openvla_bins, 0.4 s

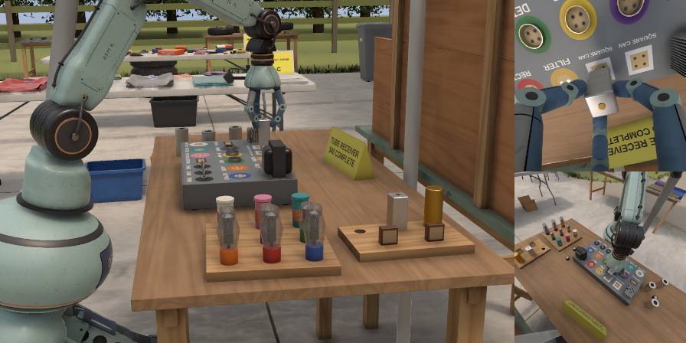R 14 -131 1693, 1 97 25, 64 -20 74, 33, tips 0 -25 146, 20 12 146, -22 12 145. Base. Camera 459, -2 -97 -26

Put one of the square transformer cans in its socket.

127 134 129 130 125 128 32 128 128 128 129 127 128 128 128 128 128 128 128
